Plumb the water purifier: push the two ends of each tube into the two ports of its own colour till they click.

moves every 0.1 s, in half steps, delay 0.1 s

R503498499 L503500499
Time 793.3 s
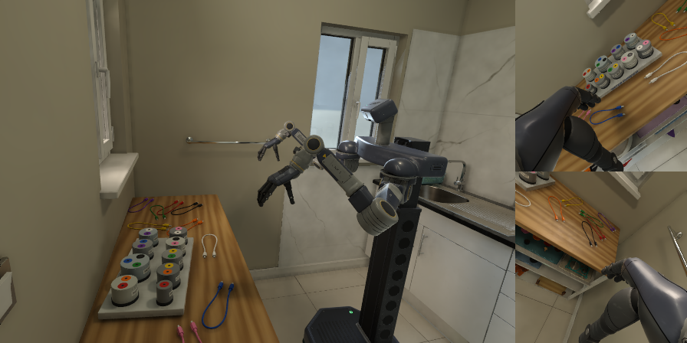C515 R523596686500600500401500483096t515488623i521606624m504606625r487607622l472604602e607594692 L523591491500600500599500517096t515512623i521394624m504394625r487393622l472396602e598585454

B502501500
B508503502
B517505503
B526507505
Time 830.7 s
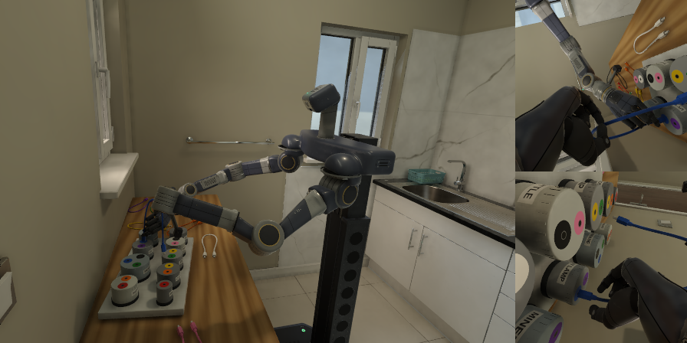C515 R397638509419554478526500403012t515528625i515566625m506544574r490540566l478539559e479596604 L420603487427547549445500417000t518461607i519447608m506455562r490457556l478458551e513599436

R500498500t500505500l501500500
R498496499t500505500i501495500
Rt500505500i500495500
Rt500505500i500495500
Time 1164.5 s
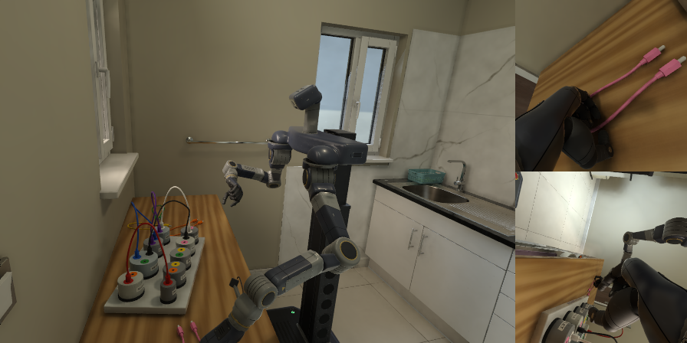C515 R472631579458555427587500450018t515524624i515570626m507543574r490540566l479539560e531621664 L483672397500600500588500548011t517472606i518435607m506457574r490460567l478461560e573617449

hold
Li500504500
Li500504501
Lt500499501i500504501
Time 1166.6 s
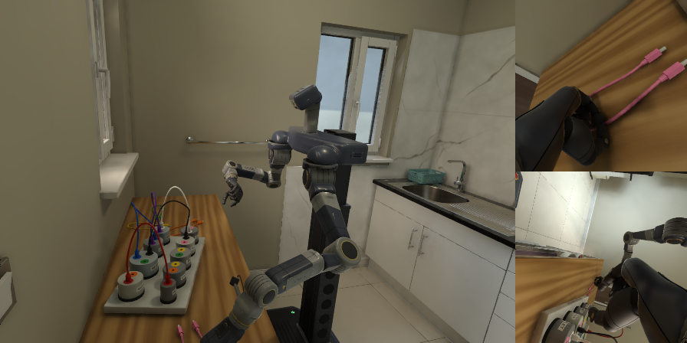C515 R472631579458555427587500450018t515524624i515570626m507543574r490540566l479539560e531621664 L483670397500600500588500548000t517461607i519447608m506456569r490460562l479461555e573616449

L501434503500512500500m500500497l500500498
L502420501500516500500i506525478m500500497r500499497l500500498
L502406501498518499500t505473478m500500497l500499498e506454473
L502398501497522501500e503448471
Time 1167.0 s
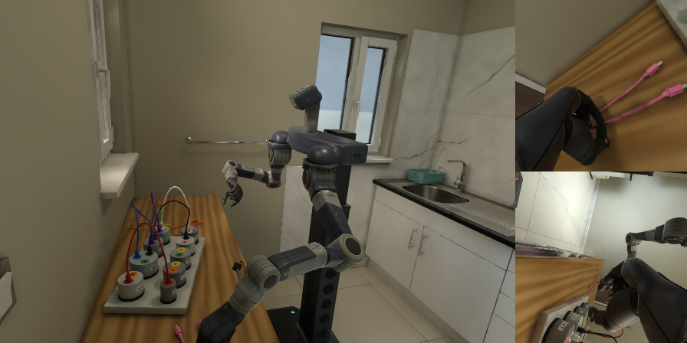C515 R472631579458555427587500450018t515524624i515570626m507543574r490540566l479539560e531621664 L483656397500600499591500541000t517461607i519447609m506456566r490460559l479461553e574612445

L502392501497526501500m500499498r499499499e498446471
L501390503498528499500l500499499
L501388503497530498500r500499499
L501388503497530498500r500498499l500499499
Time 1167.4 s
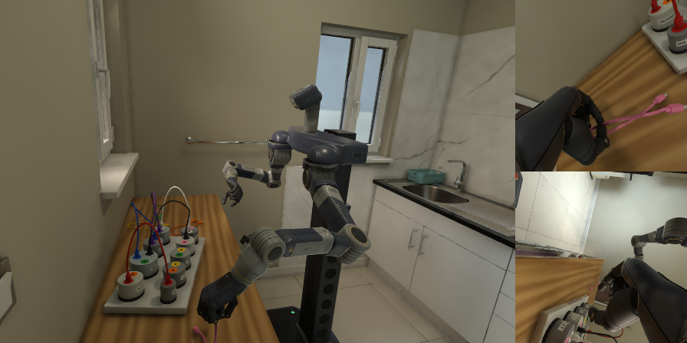C515 R472631579458555427587500450018t515524624i515570626m507543574r490540566l479539560e531621664 L483633397500600497597501523000t518461607i519447609m506456563r490459557l479459552e574600439

L501390503498530499500e481434477
L501390505497530501500e480430479
L501392510497532501500
L499402518497532501500
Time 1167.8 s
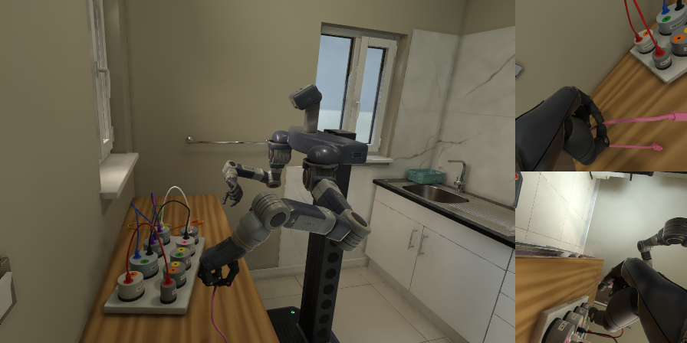C515 R472631579458555427587500450018t515524624i515570626m507543574r490540566l479539560e531621664 L483606397499600494600500497000t518460607i519447609m506455563r490457556l478458551e569583434

L495416532497532501500
L493430544496532500500
L490442557496532500500
L486456573497532501500e483478497
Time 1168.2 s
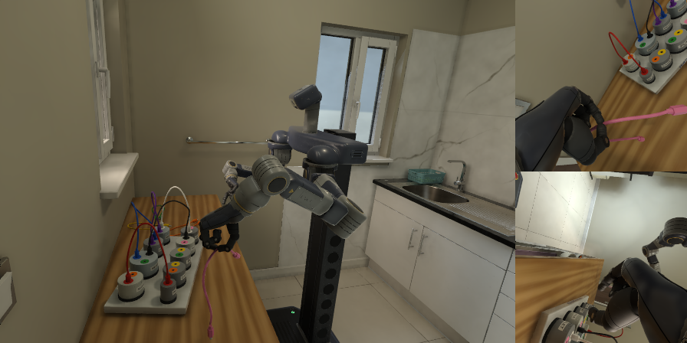C515 R472631579458555427587500450018t515524624i515570626m507543574r490540566l479539560e531621664 L482591403497600492597501476000t518460607i519447609m506455563r490457556l478458551e565577433

L482470587497532501500e485488498
L482482596497532501500e487498499
L481492602499532502500e486512501
L479498605499532502500e477510500
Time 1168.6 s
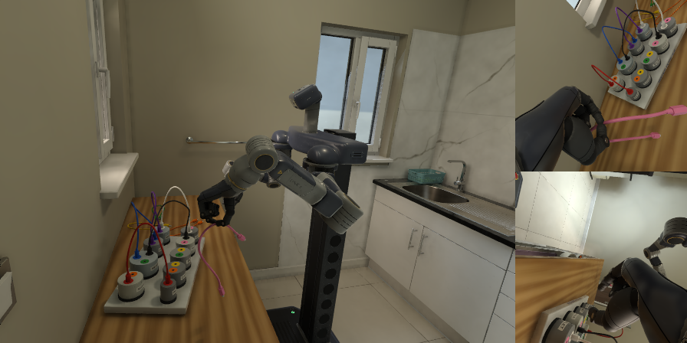C515 R472631579458555427587500450018t515524624i515570626m507543574r490540566l479539560e531621664 L478583421495599490588500453000t518460607i519447609m506455563r490457556l478458551e562574433

L478500607499530502500e474510501
L478500610499530502500e471510502
L478498610499530502500e461508503
L478498610498532503500e459504504
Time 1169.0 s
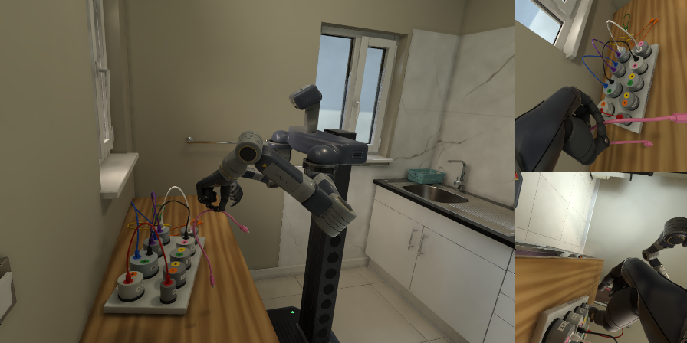C515 R472631579458555427587500450018t515524624i515570626m507543574r490540566l479539560e531621664 L473583444491599490575500434000t518460607i519447609m506455563r490457556l478458551e557576433

L479498608498532503500e458502506
L478498607499530502500e449500508
L478498607501530503500e443498511
L478500607500530504500e438498515
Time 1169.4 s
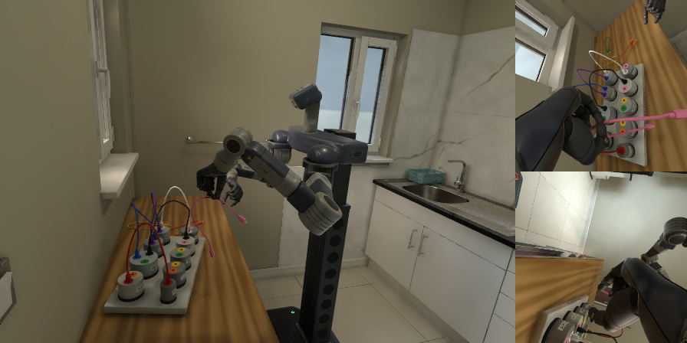C515 R472631579458555427587500450018t515524624i515570626m507543574r490540566l479539560e531621664 L468583468487599491558500418000t518460607i519447609m506455563r490457556l478458551e547576434

L479498608498530503500e436496519
L480498606499530502500e434492522
L480498606501530503500e434490527
L478500607500532504500e427492534
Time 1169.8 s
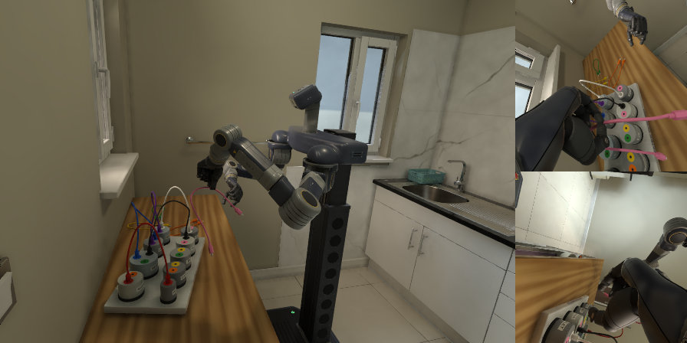C515 R472631579458555427587500450018t515524624i515570626m507543574r490540566l479539560e531621664 L463583491483598493537500407000t518460607i519447609m506455563r490457556l478458551e533575438

L478498607500532504500e426492540
L479498608500530504500e427490546
L479498608500530504500e429488551
L480500606500530504500e429490556
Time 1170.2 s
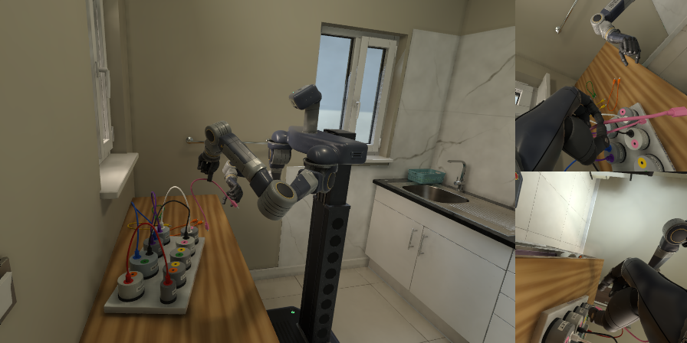C515 R472631579458555427587500450018t515524624i515570626m507543574r490540566l479539560e531621664 L457583518479598498512500401000t518460607i519447609m506455563r490457556l478458551e514572450

L479498605501530503500e432488567
L480496604502530504500e437490570
L480498599501528505500e441492574
L482498591500526504500e448490574
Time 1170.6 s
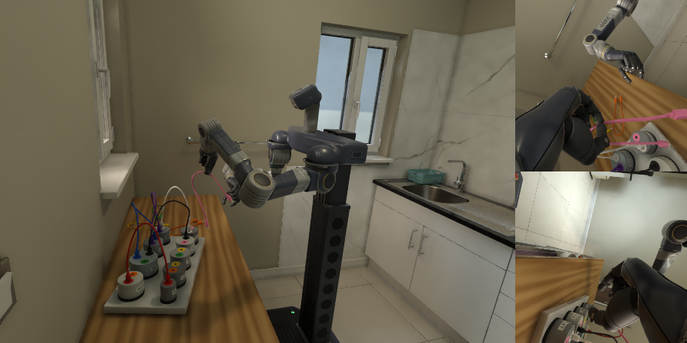C515 R472631579458555427587500450018t515524624i515570626m507543574r490540566l479539560e531621664 L452583541477597503489501401000t518460607i519447609m506455563r490457556l478458551e500570465

Re497500501 L486498580501524503500e459488567
L490498566501520503500
L490498550501514503500
L493494535501510503500
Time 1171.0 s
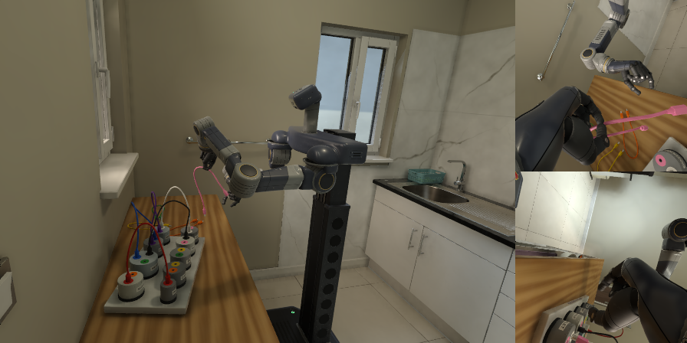C515 R472631580458555427587500450018t515524624i515570626m507543574r490540566l479539560e531621664 L449583558476597507472500404000t518460607i519447609m506455563r490457556l478458551e493567479

L497498521501508503500
L499498509
L500500500
hold
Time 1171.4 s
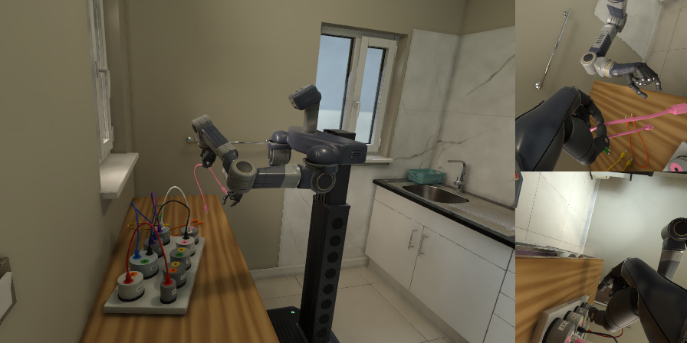C515 R472631580458555427587500450018t515524624i515570626m507543574r490540566l479539560e531621664 L448583563475597508468500405000t518460607i519447609m506455563r490457556l478458551e492567482

L502500497
hold
hold
hold
